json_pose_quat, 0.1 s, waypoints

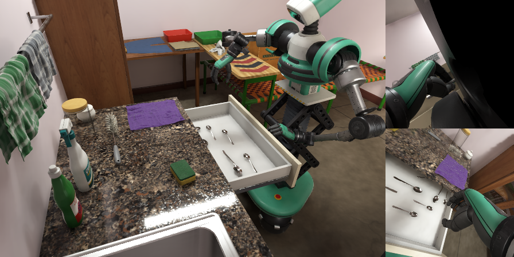R 434 -99 287, -5 3 -100, 100 -8 -5, 38, tips 15 20 124, 21 73 125, 4 74 126, -13 73 122, -27 76 109. L 250 108 36, 81 -37 -46, -42 19 -89, 1, tips 16 -39 123, 16 -58 125, 4 -53 125, -13 -52 121, -27 -54 110. Base. Camera 965 1002 826, -26 -78 -57, -95 32 -1
{"right": {"position": [0.434, -0.099, 0.287], "rotation": [0.027, -0.735, -0.677, 0.009], "gripper": 0.038, "thumb": [0.015, 0.020, 0.124], "index": [0.021, 0.073, 0.125], "middle": [0.004, 0.074, 0.126], "ring": [-0.013, 0.073, 0.122], "little": [-0.027, 0.076, 0.109]}, "left": {"position": [0.250, 0.108, 0.036], "rotation": [0.281, -0.461, 0.720, -0.436], "gripper": 0.001, "thumb": [0.016, -0.039, 0.123], "index": [0.016, -0.058, 0.125], "middle": [0.004, -0.053, 0.125], "ring": [-0.013, -0.052, 0.121], "little": [-0.027, -0.054, 0.110]}, "base": [0.000, 0.000, 0.000]}

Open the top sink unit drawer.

{"right": {"position": [0.432, -0.100, 0.287], "rotation": [0.028, -0.736, -0.676, 0.009], "middle": [0.004, 0.074, 0.125]}, "left": {"position": [0.247, 0.106, 0.040], "rotation": [0.281, -0.464, 0.720, -0.434], "gripper": 0.000, "thumb": [0.020, -0.074, 0.103], "index": [0.020, -0.038, 0.116], "middle": [0.005, -0.047, 0.121], "little": [-0.028, -0.053, 0.110]}, "base": [-0.016, 0.000, 0.002]}
